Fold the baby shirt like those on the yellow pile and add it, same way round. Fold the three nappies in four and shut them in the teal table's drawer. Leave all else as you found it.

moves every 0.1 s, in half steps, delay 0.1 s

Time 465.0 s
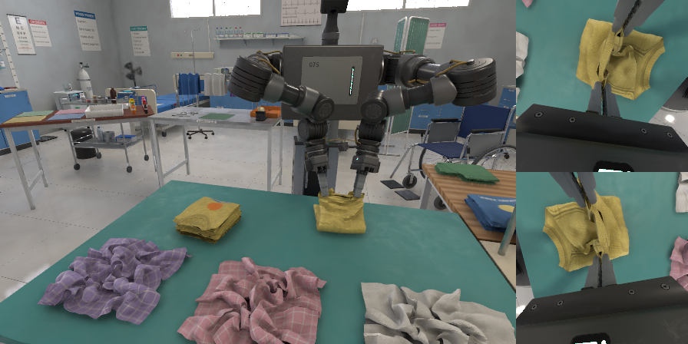C522 R554604459519591463491464407004e494514453 L577604457477591466502536593005e638515445

R503536532488502502500e589512499 L503538530488498500500e421516501
R502536526490500500500e570522505 L502536524490500500500e434524505
R501538520492500499500 L504536522494500499500e442524507
R501534518492500501500 L503534518494500501500e440510508
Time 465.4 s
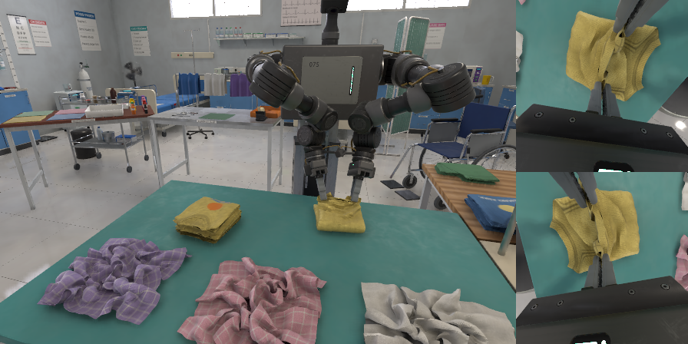C522 R554611465518588456490458410004e509517453 L578611463477588459501543590005e624519445

R501534516494502501500 L502534514494498501500e445516511
R500530514494502501500 L502530512494498501500
R502524510 L502524510
R501518508496500501500 L501518508498500498500
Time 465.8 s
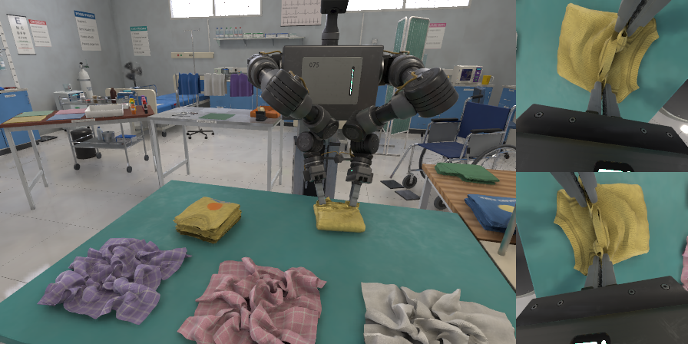C522 R555617468517587453490454412003e518523455 L578617465477586455500546589005e614522447

hold
L498504502
hold
hold
